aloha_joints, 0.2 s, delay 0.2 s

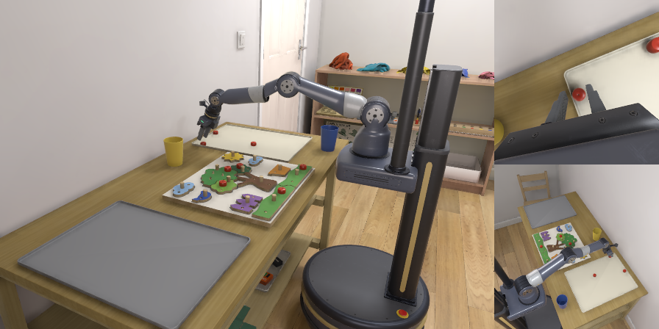R joints -7 81 18 -7 56 -164, 835 68 873, 43 -5 -90, -12 -99 0, 38. Torso joints 515. Base. Camera -77 1533 1449, 38 -84 -39, -91 -42 1
[-0.117, 1.409, 0.320, -0.123, 0.976, -2.860, 0.34, 0.515, 0.000, 0.000, 0.000]

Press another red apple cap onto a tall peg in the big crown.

[-0.118, 1.420, 0.312, -0.122, 0.970, -2.863, 0.34, 0.514, 0.000, 0.000, 0.000]
